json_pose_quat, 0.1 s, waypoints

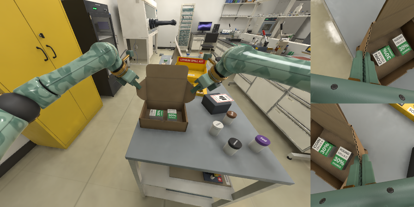R 640 -136 1034, 42 37 -83, 67 -75 0, 3. L 641 146 1038, 43 -38 -82, -65 -76 1, 2. Base. Head 6 39. Camera 184 9 1305, 77 8 -63, 11 -99 0
{"right": {"position": [0.640, -0.136, 1.034], "rotation": [0.103, -0.894, -0.341, -0.273], "gripper": 0.003}, "left": {"position": [0.641, 0.146, 1.038], "rotation": [0.107, 0.894, -0.332, 0.279], "gripper": 0.002}, "base": [0.000, 0.000, 0.000], "head": [0.105, 0.680]}

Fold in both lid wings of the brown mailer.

{"right": {"position": [0.633, -0.126, 1.034], "rotation": [0.072, -0.928, -0.236, -0.280]}, "left": {"position": [0.635, 0.135, 1.037], "rotation": [0.072, 0.929, -0.228, 0.284], "gripper": 0.004}, "head": [0.103, 0.680]}
